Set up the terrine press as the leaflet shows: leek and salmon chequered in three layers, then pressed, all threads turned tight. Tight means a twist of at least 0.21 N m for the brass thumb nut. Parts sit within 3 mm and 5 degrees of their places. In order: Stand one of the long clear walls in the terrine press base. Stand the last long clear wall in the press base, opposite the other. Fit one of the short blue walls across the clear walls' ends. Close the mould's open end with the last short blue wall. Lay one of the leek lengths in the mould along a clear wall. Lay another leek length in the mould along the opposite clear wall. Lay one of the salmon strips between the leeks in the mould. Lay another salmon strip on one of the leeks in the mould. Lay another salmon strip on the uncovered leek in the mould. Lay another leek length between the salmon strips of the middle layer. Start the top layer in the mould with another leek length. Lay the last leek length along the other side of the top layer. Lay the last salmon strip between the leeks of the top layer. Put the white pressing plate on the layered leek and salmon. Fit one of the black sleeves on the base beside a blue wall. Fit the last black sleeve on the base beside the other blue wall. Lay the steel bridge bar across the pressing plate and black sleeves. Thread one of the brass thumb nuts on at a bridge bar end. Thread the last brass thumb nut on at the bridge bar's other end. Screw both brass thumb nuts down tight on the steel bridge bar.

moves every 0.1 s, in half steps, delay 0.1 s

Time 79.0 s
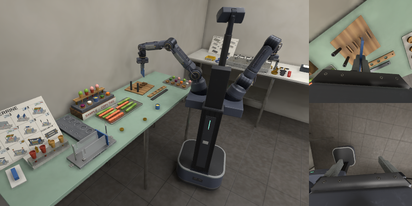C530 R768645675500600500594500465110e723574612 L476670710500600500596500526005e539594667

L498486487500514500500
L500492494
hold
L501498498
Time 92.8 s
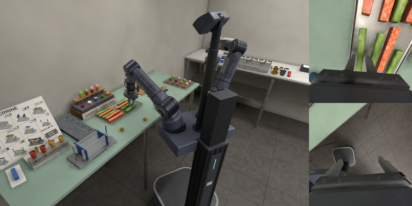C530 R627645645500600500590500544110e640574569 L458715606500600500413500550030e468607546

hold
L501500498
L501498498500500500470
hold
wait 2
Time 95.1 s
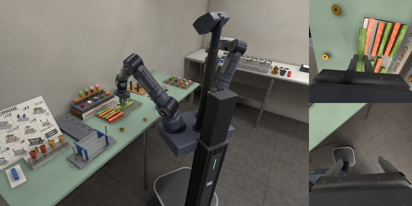C530 R627645645500600500590500544110e640574569 L442692568496600503415495552020e476585510

L463474401
L465474404501502503500
L466476405
L465476404501502503500
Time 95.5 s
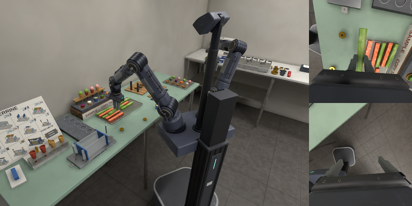C530 R627645645500600500590500544110e640574569 L434687547494600505416493554020e483581499

L464474406501502504500
L464474406
L464474406501502503500
L465476404501502503500
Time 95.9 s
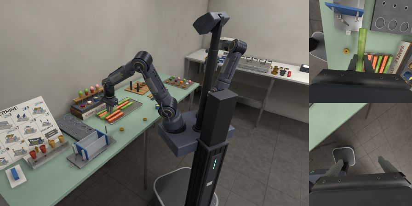C530 R627645645500600500590500544110e640574569 L426682526493600506417491555020e489578494

L465478404501502503500
L465484402501502503500
L465490402501502504500
L465502402501502504500e483512482
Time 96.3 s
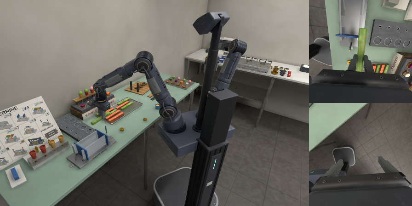C530 R627645645500600500590500544110e640574569 L418677505491599507418488556020e489578492

L467514409501502503500
L472538421501502503500
L480558445
L491552472
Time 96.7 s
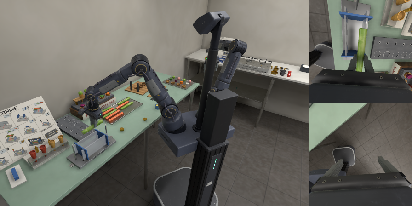C530 R627645645500600500590500544110e640574569 L411684487489599509419486557020e481583488

L497534489
L501516496
hold
hold
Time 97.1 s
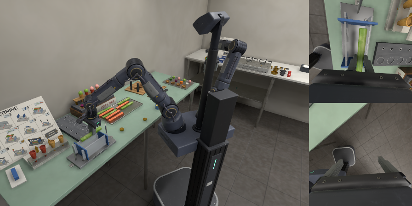C530 R627645645500600500590500544110e640574569 L410690485489599508419486557020e479585487

hold
hold
L504498501
hold
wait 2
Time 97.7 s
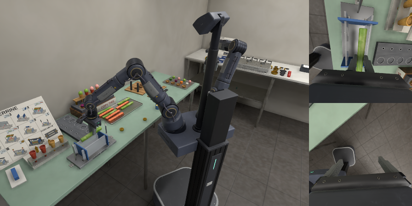C530 R627645645500600500590500544110e640574569 L410690485489599508419486557020e479585487

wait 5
L496502488505502497500
L490508480508502494500
L493512483
L498510493
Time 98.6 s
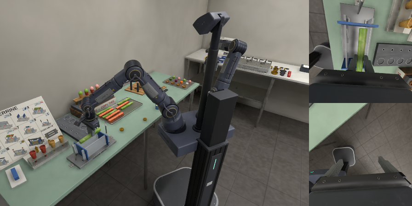C530 R627645645500600500590500544110e640574569 L409692482492599512419486557020e477587486

L499508496
L501508496
L501510498499500502500
L502514501496500505500
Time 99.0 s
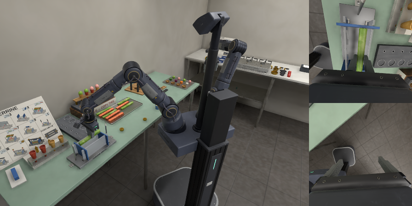C530 R627645645500600500590500544110e640574569 L408694482491599512419486557020e475589485

L502526501494498504500
L503536499495498503500
L503544499
L503548499499500502500
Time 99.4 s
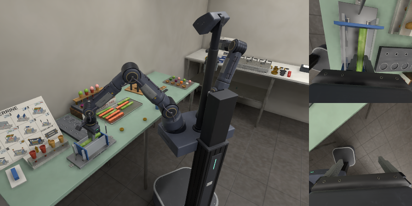C530 R627645645500600500590500544110e640574569 L408702482489599508419486557020e472591485

L503548499
L503544499
L502532501
L502518501
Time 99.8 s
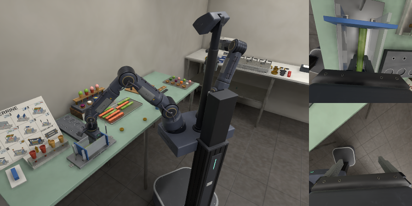C530 R627645645500600500590500544110e640574569 L408712482489599508419486557020e467596484

hold
L503500499
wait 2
L503498499500500500510
L503498499500500500504
L502496501
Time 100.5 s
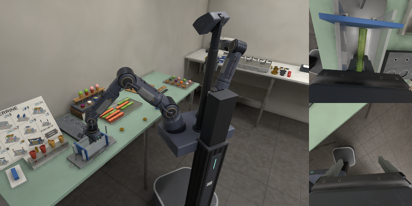C530 R627645645500600500590500544110e640574569 L409713482488599508419486557020e467597484

L500490500
L501482498
L504478493497500497500
L508480490494500492500
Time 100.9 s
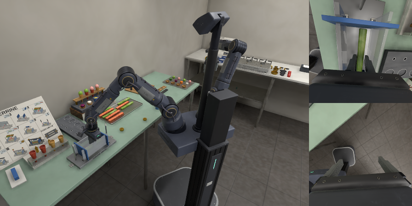C530 R627645645500600500590500544110e640574569 L409710481489599507419487557024e468595485

L508488488492500487500
L509494486490500486500
L508498488493500489500
L505498491496500494500
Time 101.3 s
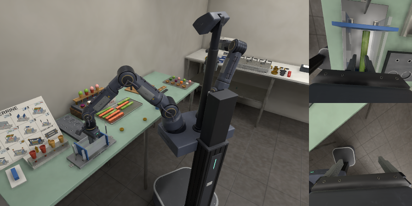C530 R627645645500600500590500544110e640574569 L410708479498600502418497558024e467595487

L504500495497500497500
hold
L503498499
L503498499500500500476
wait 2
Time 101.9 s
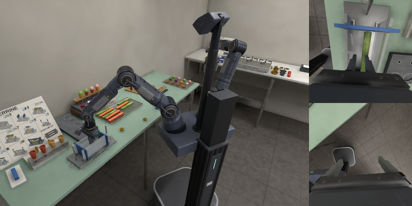C530 R627645645500600500590500544110e640574569 L410708478500600500418500558024e466596487

hold
hold
hold
hold
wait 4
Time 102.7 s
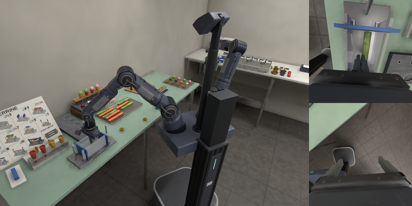C530 R627645645500600500590500544110e640574569 L410708478500600500418500558000e466596488

L507500492
L513506487
L513520487
L507532492
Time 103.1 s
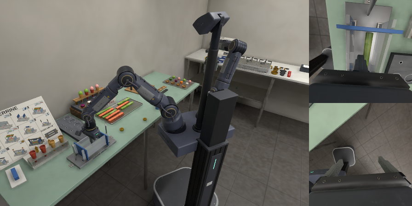C530 R627645645500600500590500544110e640574569 L412710477500600500418500558000e466596487

L498528499
L492518506
L488508511e491512495
L485500512e493508496
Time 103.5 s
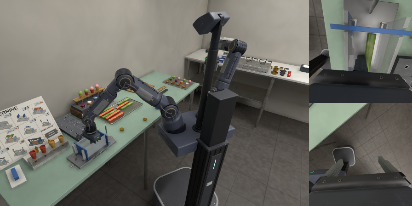C530 R627645645500600500590500544110e640574569 L411715477500600500418500558000e463600486

L487498506e495506503
L492498506
L497498503
hold
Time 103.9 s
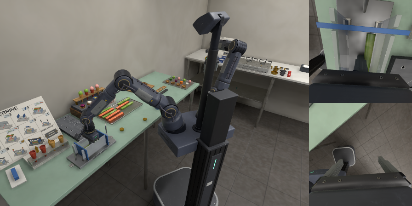C530 R627645645500600500590500544110e640574569 L408715479500600500418500558000e462601487

L505498497
L506496496
L506496496
hold
